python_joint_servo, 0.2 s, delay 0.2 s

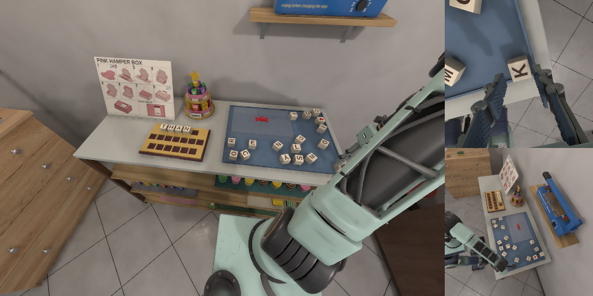R joints 36 28 -11 103 7 50 -47, 375 -338 898, 0 1 -100, -5 -100 -1, 43. Torso joints 304. Base. Camera -7 144 1431, 59 7 -81, 12 -99 0
arm.servo_j([0.626, 0.488, -0.190, 1.803, 0.121, 0.865, -0.829])
arm.gripper.move(0.043)
torso.move(0.304)
base.move(0.000, 0.000, 0.000)

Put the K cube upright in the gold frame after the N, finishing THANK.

arm.servo_j([0.627, 0.496, -0.190, 1.808, 0.119, 0.846, -0.835])
